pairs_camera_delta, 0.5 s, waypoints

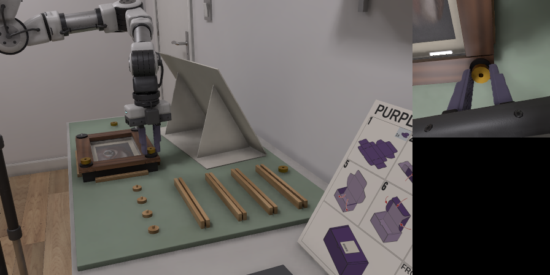R -147 28 1122, 4 95 32, 90 -17 39, 25. Base. Camera 456, -4 -95 -32

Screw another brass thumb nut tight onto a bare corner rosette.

position x=+1 y=+1 z=+2 rotation rx=+2.5 ry=+59.5 rz=+19.7 grip=-24 | base forward=+0 left=+0 turn_left=+0.0
